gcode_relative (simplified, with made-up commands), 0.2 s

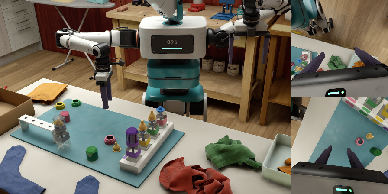R 350 -296 145, 0 1 -100, 100 -1 0, 64. L 288 333 331, 0 0 -100, 0 100 0, 128. Base. Camera 1699 81 916, -87 -13 -48, -12 99 -5

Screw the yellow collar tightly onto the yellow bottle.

T1 G91 G1 X-20.9 Y-40.5 Z-11.0 A0.0 B0.0 C1.8 S64.4
